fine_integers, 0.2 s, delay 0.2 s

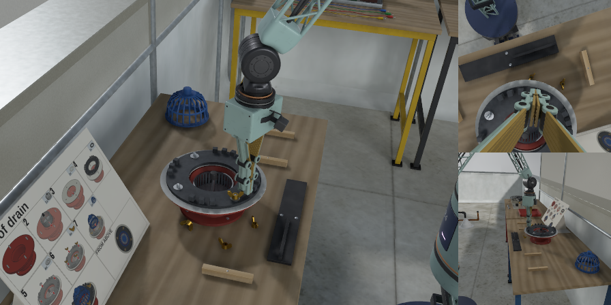R 683 207 129, 1 0 -100, 43 90 1, 0. Base. Camera 517 1266 931, 16 -82 -55, -97 -23 5
68306,20715,12941,6854,30544,111,0,0,0,0

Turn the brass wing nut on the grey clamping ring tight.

69130,25430,12905,7479,30513,-28,0,-19,-7,1
